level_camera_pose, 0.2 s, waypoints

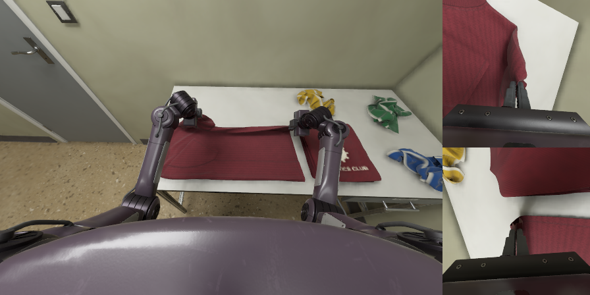R 358 580 492, 1 86 51, -2 51 -86, 2. L -124 511 485, 0 86 51, 1 -51 86, 3. Base. Head 0 57. Camera 1452, 0 84 54, 100 0 0
R589645373501586551498551414002 L469628371500586551501449586003 B500500500 E500500

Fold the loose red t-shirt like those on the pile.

R589645371501586552498552414000 L469628366501584554501446584001
